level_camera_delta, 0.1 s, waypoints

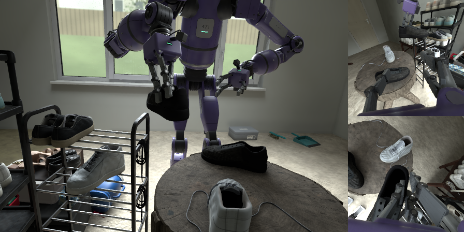R -17 105 596, 14 89 -44, -83 -14 -54, 8. L 250 137 941, -53 34 -78, -84 -5 55, 88. Camera 986, 1 27 96, 100 -5 0

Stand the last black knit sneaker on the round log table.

R594535495500467499492 L500500499500500500500
